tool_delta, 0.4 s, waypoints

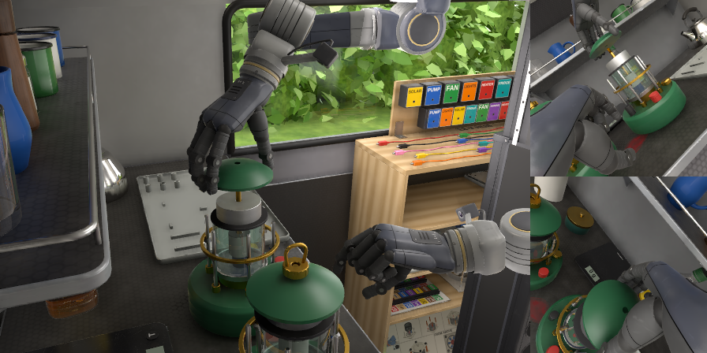R -40 267 624, 1 100 -3, -73 -2 -68, 96, tips 14 -14 122, 21 98 125, 4 100 125, -11 97 122, -28 91 108. L 131 415 576, -64 77 6, 76 64 -7, 29, tips 15 -16 124, 15 -77 125, 6 -44 74, -10 -40 66, -21 -39 59. Base. Camera 503, 0 40 92, 100 0 0

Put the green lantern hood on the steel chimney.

R500500504500500500487t501518504i500489501m500494501r499499500l500501500 L500500500500500500499t500500500i500500500m500500500r500500500l500500500 B500500500
